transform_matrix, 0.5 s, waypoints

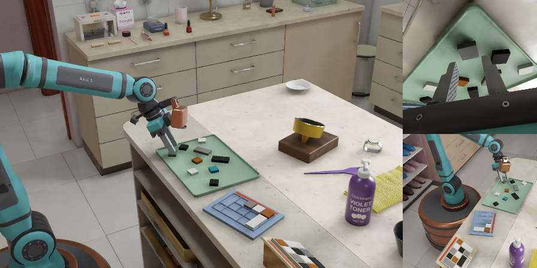R 531 -181 40, 26 -33 -91, 78 62 0, 35. Camera -371 -1311 849, 60 65 -47, 73 -69 -3
matrix: -0.565 0.783 0.260 0.531 0.709 0.622 -0.332 -0.181 -0.422 -0.003 -0.907 0.040; gripper: 0.035

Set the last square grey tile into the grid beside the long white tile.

matrix: -0.577 0.772 0.267 0.533 0.702 0.636 -0.321 -0.180 -0.418 0.002 -0.909 0.026
